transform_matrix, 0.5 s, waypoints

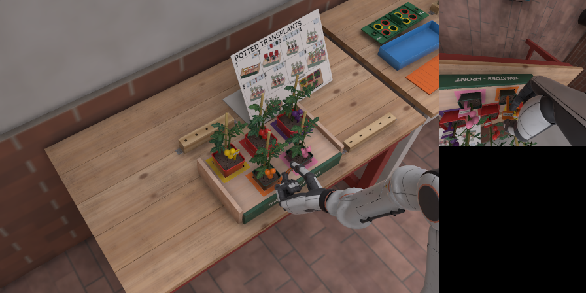R 655 -9 954, 99 -7 -15, -9 55 -83, 10, tips 22 43 177, 22 88 178, 9 62 95, -14 59 85, -30 57 77. Base. Camera 56 461 2119, 54 -21 -82, -37 -93 0
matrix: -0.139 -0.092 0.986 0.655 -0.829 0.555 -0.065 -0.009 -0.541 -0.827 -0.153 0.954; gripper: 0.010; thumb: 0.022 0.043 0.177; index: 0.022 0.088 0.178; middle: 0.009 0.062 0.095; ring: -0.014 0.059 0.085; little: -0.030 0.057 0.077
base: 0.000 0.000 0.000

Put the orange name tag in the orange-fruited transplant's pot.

matrix: -0.138 -0.075 0.988 0.675 -0.821 0.566 -0.072 -0.006 -0.554 -0.821 -0.140 0.948; gripper: 0.000; thumb: 0.022 0.047 0.176; index: 0.022 0.084 0.176; middle: 0.009 0.062 0.096
